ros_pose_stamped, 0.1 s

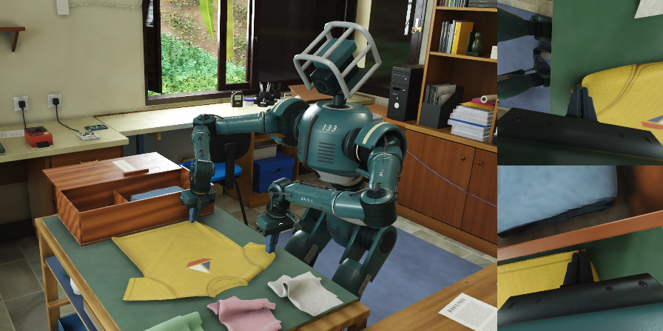R 454 -227 28, 1 -30 -95, -100 1 -1, 2. L 366 93 34, 0 -17 -99, 100 -1 1, 2. Base. Camera 1235 1148 764, -56 -76 -32, -81 58 3
right_pose: {position: {x: 0.4539, y: -0.2274, z: 0.0285}, orientation: {x: 0.696, y: -0.701, z: 0.113, w: 0.104}}
right_gripper: {position: 0.0024}
left_pose: {position: {x: 0.3658, y: 0.0929, z: 0.0339}, orientation: {x: 0.707, y: 0.702, z: -0.059, w: 0.062}}
left_gripper: {position: 0.0020}
base: {forward: 0.0000, left: 0.0000, turn_left: 0.000}

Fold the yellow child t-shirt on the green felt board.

right_pose: {position: {x: 0.4521, y: -0.2263, z: 0.0345}, orientation: {x: 0.697, y: -0.702, z: 0.108, w: 0.098}}
right_gripper: {position: 0.0015}
left_pose: {position: {x: 0.3680, y: 0.0936, z: 0.0579}, orientation: {x: 0.707, y: 0.702, z: -0.060, w: 0.059}}
left_gripper: {position: 0.0023}
base: {forward: 0.0002, left: 0.0000, turn_left: 0.000}
